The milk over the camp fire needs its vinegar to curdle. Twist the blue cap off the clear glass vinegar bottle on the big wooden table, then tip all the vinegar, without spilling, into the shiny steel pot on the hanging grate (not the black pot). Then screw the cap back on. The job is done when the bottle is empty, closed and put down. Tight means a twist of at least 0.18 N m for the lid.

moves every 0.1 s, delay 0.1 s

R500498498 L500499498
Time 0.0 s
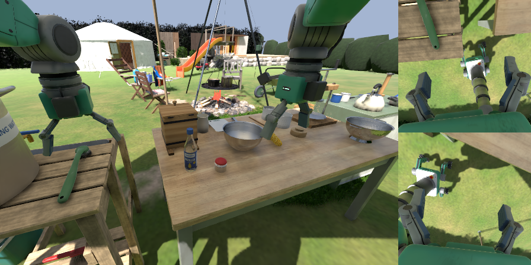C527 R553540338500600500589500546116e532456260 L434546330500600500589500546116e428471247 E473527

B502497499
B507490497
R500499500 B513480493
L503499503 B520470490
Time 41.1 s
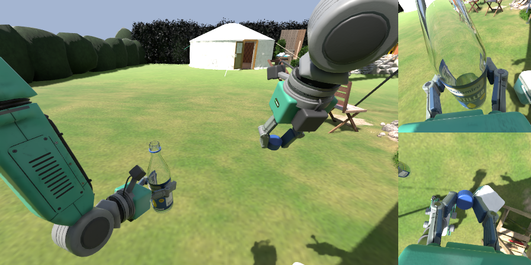C527 R541539324500591541600500501031e604461252 L473584340545530584588500453064e425486292 E500527

B519504495
B516504496
B512503496
B509502497
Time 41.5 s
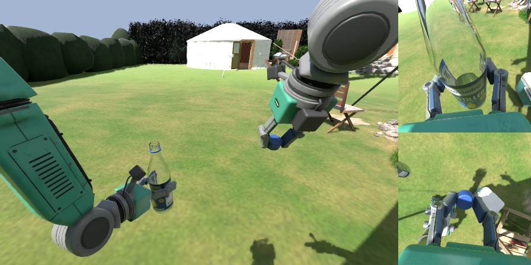C527 R541539324500591541600500501031e604461252 L473584340545530584588500453064e425486293 E500527

B506501499
hold
B502500498
B506501496
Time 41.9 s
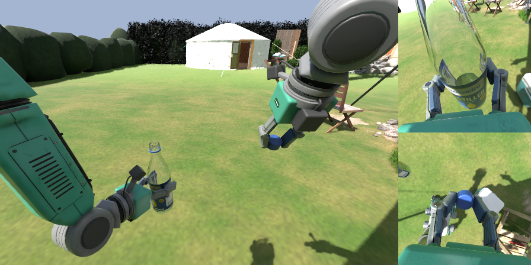C527 R541539325500591541600500501031e604461253 L473583340545530584588500453064e425486294 E500527

B511501494
B516501492
B521502489
B526503486
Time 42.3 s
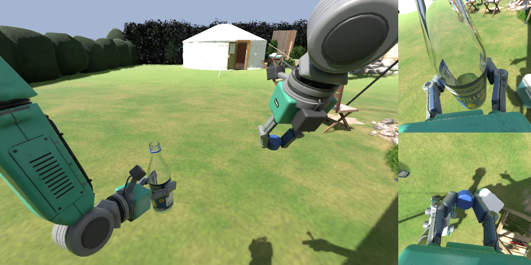C527 R541539325500591541600500501031e604461253 L473583340545530584588500453064e425486294 E500527

B530503483
B534502481
B538502479
B542503477
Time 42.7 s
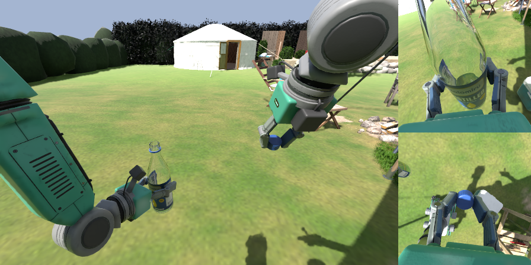C527 R541539325500591541600500501031e604461253 L473583340545530584588500453064e425486294 E500527

B546504475
B550504473
B553504471
B556504469
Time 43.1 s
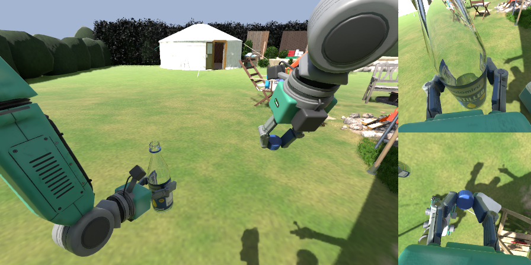C527 R541539325500591541600500501031e604461251 L473584340545530584588500453064e425486290 E500527

B559504467
B563504466
B565504465
B567504463
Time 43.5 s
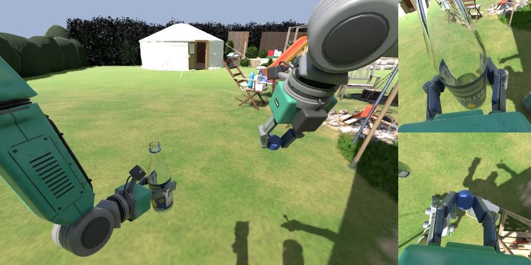C527 R541539325500591541600500501031e604461251 L473584340545530584588500453064e425486289 E500527

B569504462
B571504461
B573504460
B574504460
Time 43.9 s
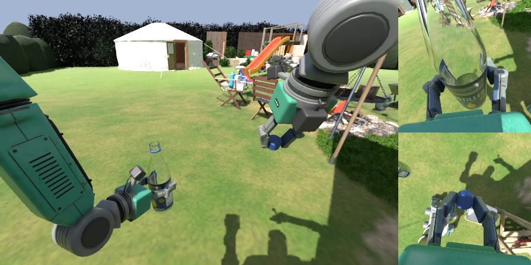C527 R541539325500591541600500501031e604461251 L473584340545530584588500453064e425486289 E500527

B575505460
B575505459
B575504458
B575504459
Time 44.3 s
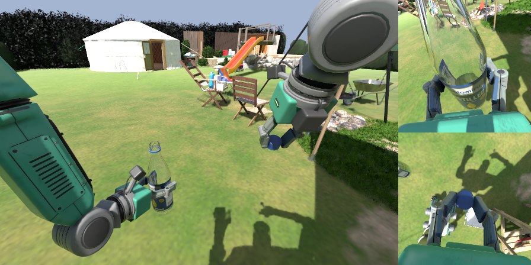C527 R541539325500591541600500501031e605461250 L473584340545530584588500453064e425486289 E500527

B575504459
B575504459
B574504460
B572505460
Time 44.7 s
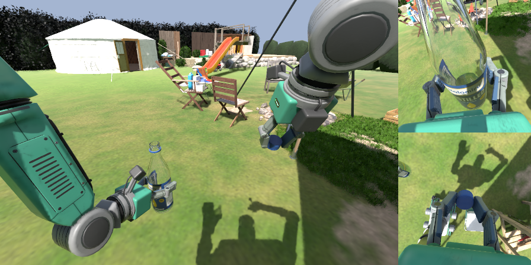C527 R541539324500591541600500501031e605461250 L473584340545530584588500453064e425486289 E500527

B571505461
B569504462
B567504463
B565504465
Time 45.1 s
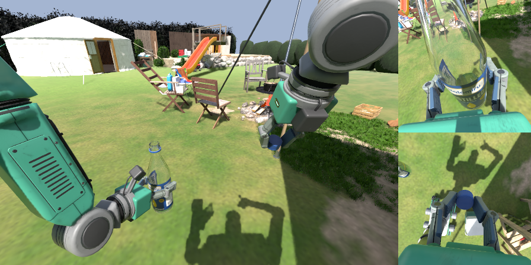C527 R541539324500591541600500501031e605461253 L473584340545530584588500453064e426486294 E500527

B562504466
B560504467
B556504469
B553504471
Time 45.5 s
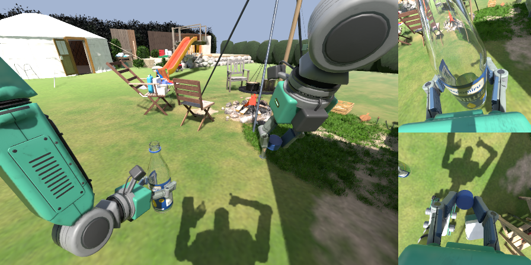C527 R541539324500591541600500501031e604461251 L473584340545530584588500453064e425486290 E500527

B550503473
B546503475
B542503477
B538503479
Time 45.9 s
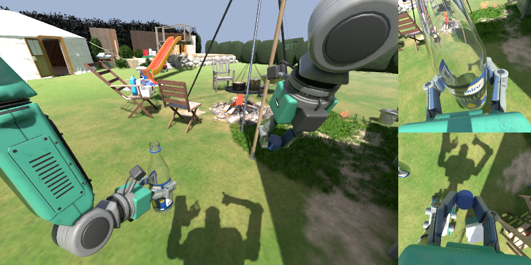C527 R541539324500591541600500501031e604461251 L473584340545530584588500453064e425486291 E500527

B534503481
B529503484
B525502486
B521501489
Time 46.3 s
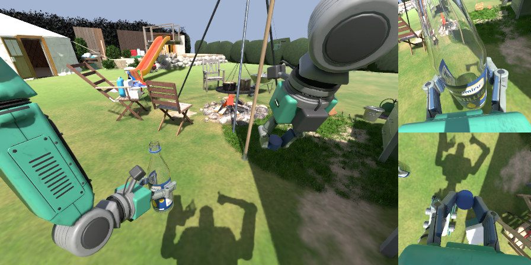C527 R541539324500591541600500501031e604461252 L473584340545530584588500453064e425486293 E500527

B516501491
B511501494
B507501496
hold
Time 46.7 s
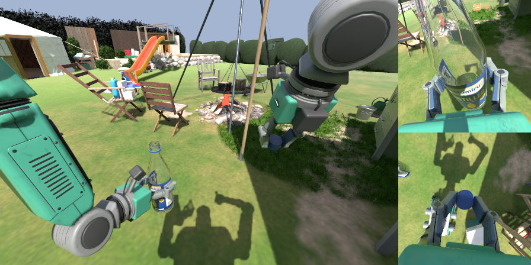C527 R541539324500591541600500501031e604461253 L473583340545530584588500453064e425486293 E500527

B503500499
B506498499
B511497497
B515496496
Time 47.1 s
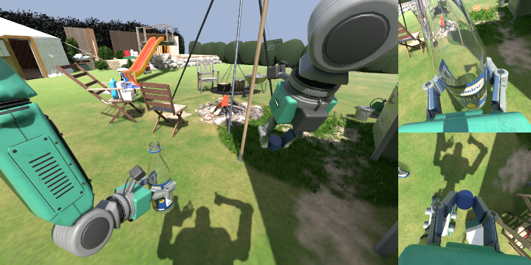C527 R541539325500591541600500501031e604461253 L473583340545530584588500453064e426486294 E500527

B519495495
B524493494
B528492493
B532492492
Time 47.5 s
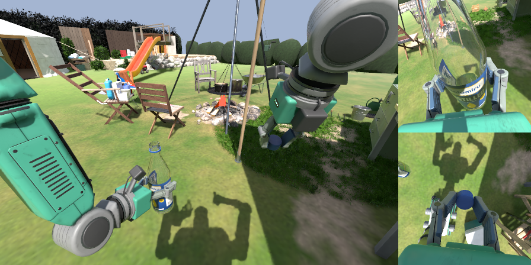C527 R541539325500591541600500501031e604461253 L473583340545530584588500453064e426486294 E500527

B535491491
B539490489
B542488489
B546487488
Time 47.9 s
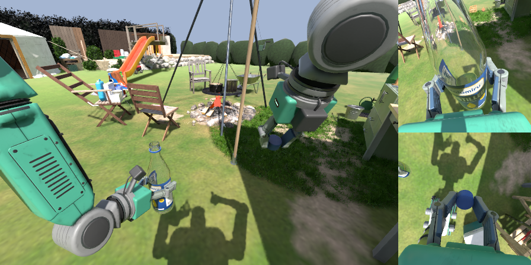C527 R541539325500591541600500501031e604461251 L473584340545530584588500453064e425486291 E500527

B549487487
B553486486
B555485485
B558484485
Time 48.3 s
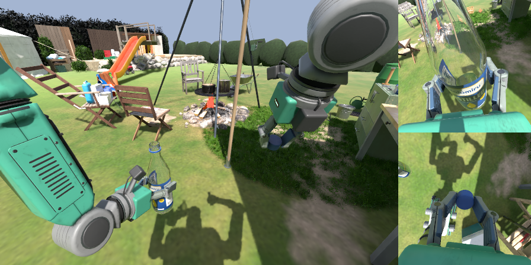C527 R541539325500591541600500501031e604461251 L473584340545530584588500453064e424486290 E500527

B560484484
B563483484
B565482483
B567481482
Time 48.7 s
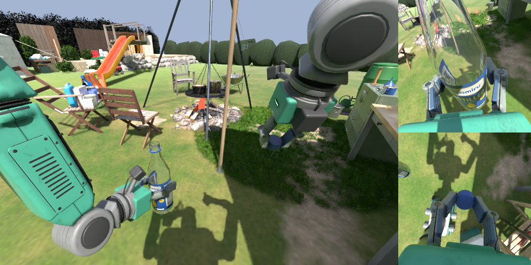C527 R541539325500591541600500501031e605461253 L473584340545530584588500453064e426486294 E500527

B568481482
B569481482
B571481481
B572480481
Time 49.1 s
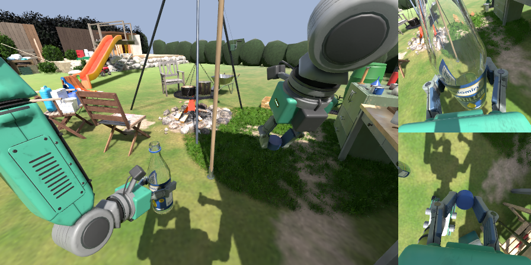C527 R541539325500591541600500501031e604461253 L473583340545530584588500453064e425486294 E500527

B573480481
B573480481
B573480480
B573479480
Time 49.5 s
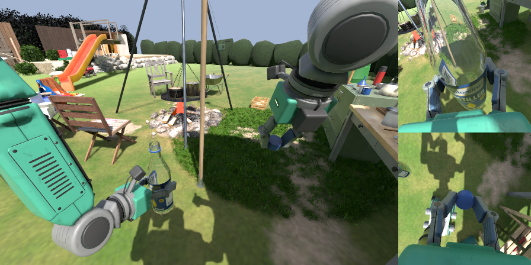C527 R541539325500591541600500501031e603461250 L473584340545530584588500453064e424486289 E500527

B573479481
B573480481
B572480481
B571481481
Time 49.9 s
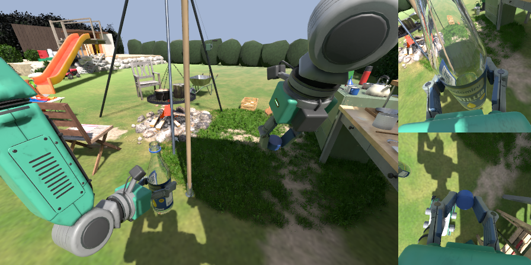C527 R541539324500591541600500501031e603461250 L473584340545530584588500453064e424486289 E500527

B569481482
B568481482
B566482483
B564483483
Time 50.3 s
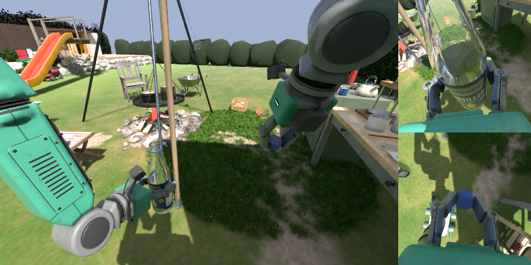C527 R541539324500591541600500501031e604461253 L473584340545530584588500453064e425486294 E500527

B562483483
B560483484
B557484485
B554485486
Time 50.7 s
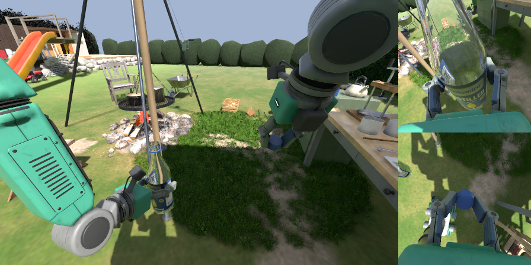C527 R541539324500591541600500501031e604461252 L473584340545530584588500453064e425486293 E500527

B552486486
B549487487
B545488488
B541489489
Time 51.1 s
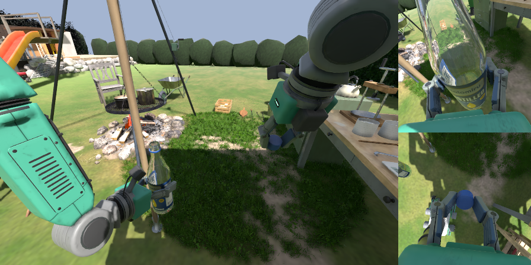C527 R541539324500591541600500501031e604461252 L473584340545530584588500453064e425486293 E500527

B538490490
B535491491
B531492492
B527493493
